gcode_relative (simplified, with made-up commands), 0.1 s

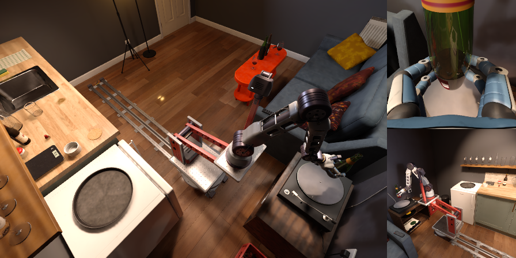R 799 288 311, 75 44 -50, 51 -86 0, 59, tips 19 -37 146, 18 37 146, -18 36 146, -18 -37 146. Base. Camera 483 -581 1342, -41 41 -81, 74 68 -4

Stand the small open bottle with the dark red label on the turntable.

G91 G1 X10.5 Y4.2 Z-19.4 A0.0 B0.0 C0.0 S44.1
